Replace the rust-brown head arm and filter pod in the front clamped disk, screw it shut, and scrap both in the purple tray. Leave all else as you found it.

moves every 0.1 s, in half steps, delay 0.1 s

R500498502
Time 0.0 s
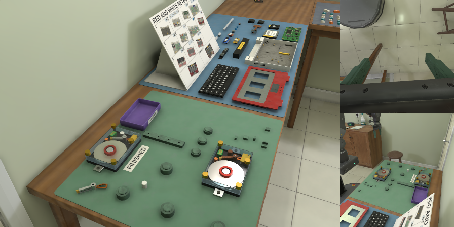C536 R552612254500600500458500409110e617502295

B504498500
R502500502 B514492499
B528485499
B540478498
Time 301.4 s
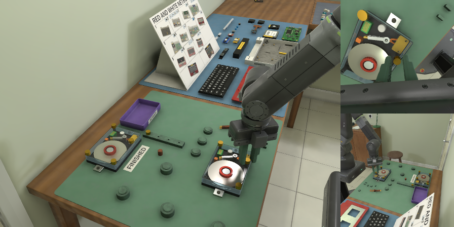C536 R549644392500600500591500542021e583504364

R500500500500386500479
R500500500500424500500
R500498500500466500500
hold
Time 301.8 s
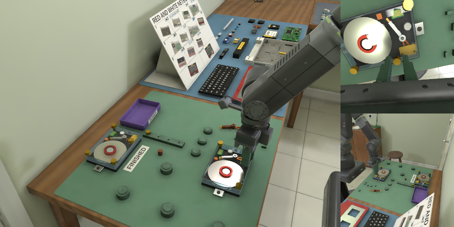C536 R549644392500600500554500584021e583504364

hold
R502500500
hold
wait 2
R502500500500548500500
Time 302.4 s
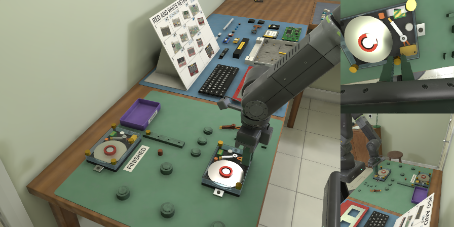C536 R549644392500600500553500585013e583504364

R502500500500598500500
R502500500502620500500
R502500500500622500500
R502500500500622500500
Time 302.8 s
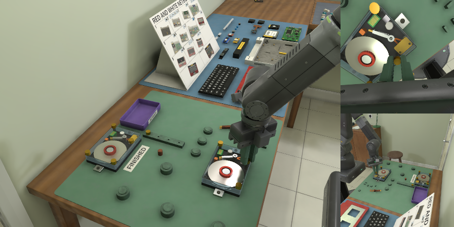C536 R549644392500600500595500533013e583504364

R502500498500622500500
R502500498500622500500
R500500498500622500500
R500500500500622500500
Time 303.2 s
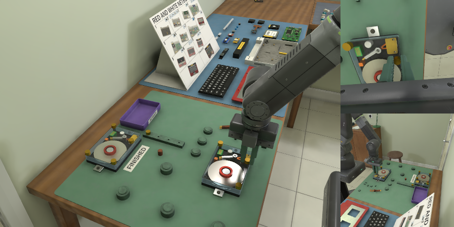C536 R549644392500600500584500446013e583504364

R500500500500622500500
R500500500500622500500
R500500500500622500500
R500500500500622500500
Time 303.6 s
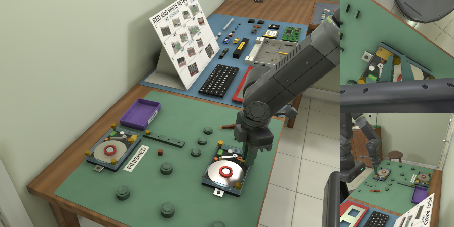C536 R549644392500600500511500401013e583504364

R500500500500622500500
R500500500500622500500
R500500500500622500500
R500500500500622502500
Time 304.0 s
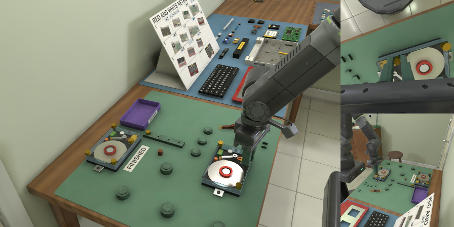C536 R549644392500600500429500429013e583504364

R500500502500622502500
R500500502500622500500
R500500502500622500500
R502500502500622500500
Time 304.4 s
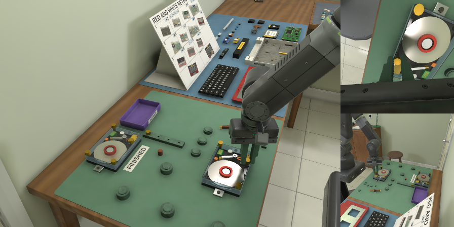C536 R549644392500600500401500511013e583504364

R502500502500622500500
R502500502500622500500
R502500502500624500500
R502500502502624500500
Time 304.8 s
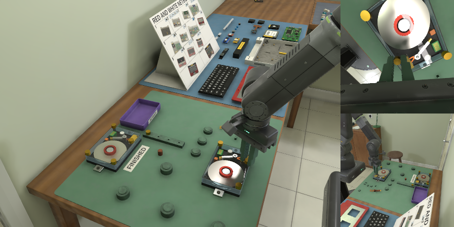C536 R549644392500600500447500585013e583504364

R502500500502614500510
R502500500500572500508
hold
R502500500500504500500
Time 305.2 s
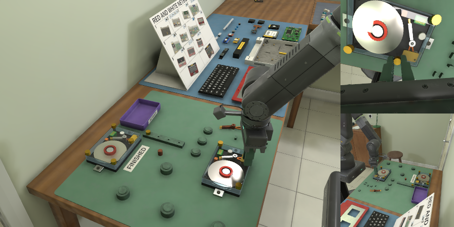C536 R549644392500600500510500600014e583504364

hold
hold
R502498500500492500500
R502498500500450500500
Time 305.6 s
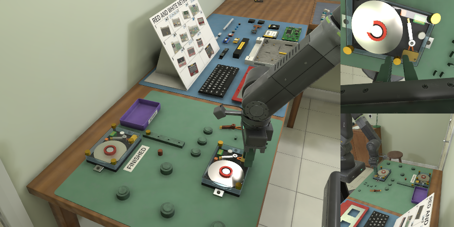C536 R549644392500600500510500600021e583504364

R502500500500404500500
R500500500500382500500
R500500500500378500500
R500498500500378500500
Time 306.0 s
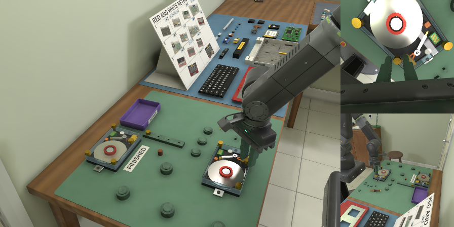C536 R549644392500600500436500576021e583504364

R502500500500378500500
R502500500500378502500
R502500498500378500500
R500498498500378500500
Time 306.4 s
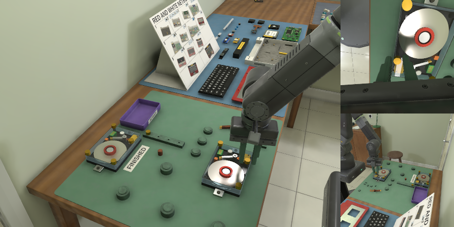C536 R549644392500600500400500497021e583504364

R500498500500378500500
R500500500500378500500
R502500500500378500500
R502500500500378500500
